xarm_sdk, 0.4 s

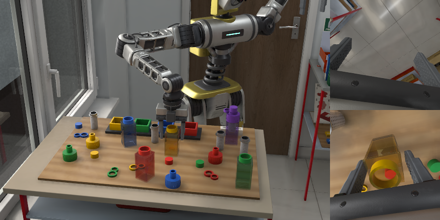R 389 -465 86, 0 0 -100, 60 80 0, 66. L 277 294 455, 0 0 -100, 0 100 0, 110. Base. Camera 1627 -1169 847, -80 43 -42, 48 88 0
right.set_servo_cartesian([388.7, -464.9, 86.0, -180.0, -0.2, 143.4])
right.set_gripper_position(511)
left.set_servo_cartesian([276.9, 293.5, 454.7, 180.0, 0.0, 180.0])
left.set_gripper_position(850)
base.move(0.0, 0.0, 0.0)

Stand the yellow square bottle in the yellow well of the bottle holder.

right.set_servo_cartesian([388.8, -465.0, 85.9, -180.0, -0.2, 143.4])
right.set_gripper_position(356)
